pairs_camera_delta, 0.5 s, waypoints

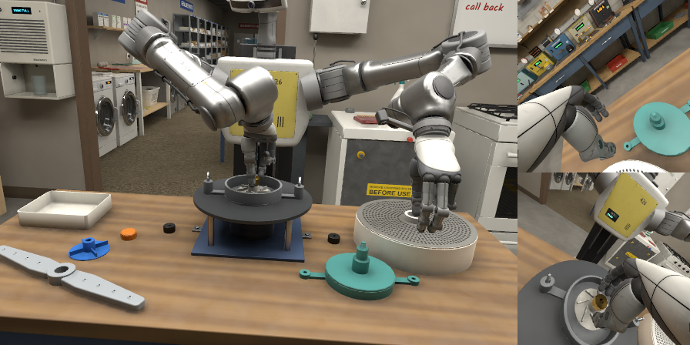R -10 9 879, -4 95 31, 22 -30 93, 40, tips 14 23 134, 26 79 135, 7 79 135, -11 44 71. L 297 80 703, -4 95 31, 6 -31 95, 49, tips 13 -18 134, 26 -83 136, 7 -84 136, -11 -44 71. Base. Camera 1245, 4 -95 -31

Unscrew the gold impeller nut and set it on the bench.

R: position x=-1 y=+0 z=-1 rotation rx=-2.4 ry=+57.1 rz=+18.5 grip=+1 thumb thumb_x=+0 thumb_y=+0 thumb_z=+0 index index_x=+0 index_y=-1 index_z=+0 middle middle_x=+0 middle_y=+1 middle_z=+0 ring ring_x=+0 ring_y=+1 ring_z=-1 | L: position x=+0 y=+0 z=+0 rotation rx=+0.2 ry=+0.1 rz=+0.5 grip=+1 thumb thumb_x=+0 thumb_y=+0 thumb_z=+0 index index_x=+0 index_y=+0 index_z=+0 middle middle_x=+0 middle_y=+0 middle_z=+0 ring ring_x=+0 ring_y=+0 ring_z=-1 | base forward=+0 left=+0 turn_left=+0.0
